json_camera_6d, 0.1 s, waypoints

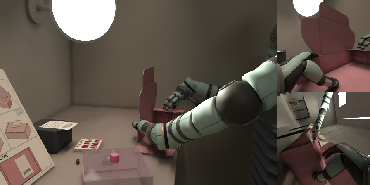R 121 75 1157, -62 76 -19, -21 -39 -90, 54, tips 13 6 105, 18 73 105, 3 72 105. L 32 145 1000, 12 43 90, 80 50 -34, 64, tips 20 -3 105, 18 -81 105, 3 -79 105. Base. Camera 1120, 3 -98 -17
{"right": {"position": [0.121, 0.075, 1.157], "rotation": [0.759, 0.512, -0.401, -0.207, -0.393, -0.896], "gripper": 0.054, "thumb": [0.013, 0.006, 0.105], "index": [0.018, 0.073, 0.105], "middle": [0.003, 0.072, 0.105]}, "left": {"position": [0.032, 0.145, 1.000], "rotation": [0.589, -0.757, 0.282, 0.800, 0.495, -0.339], "gripper": 0.064, "thumb": [0.020, -0.003, 0.105], "index": [0.018, -0.081, 0.105], "middle": [0.003, -0.079, 0.105]}, "base": [0.000, 0.000, 0.000]}

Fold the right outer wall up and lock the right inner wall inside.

{"right": {"position": [0.131, 0.076, 1.157], "rotation": [0.752, 0.471, -0.461, -0.326, -0.343, -0.881], "gripper": 0.080, "thumb": [0.013, -0.008, 0.104], "index": [0.019, 0.088, 0.104], "middle": [0.004, 0.085, 0.105]}, "left": {"position": [0.035, 0.153, 1.002], "rotation": [0.585, -0.764, 0.273, 0.802, 0.494, -0.335], "gripper": 0.066, "thumb": [0.012, 0.001, 0.105], "index": [0.018, -0.080, 0.105], "middle": [0.003, -0.078, 0.105]}, "base": [0.000, 0.000, 0.000]}
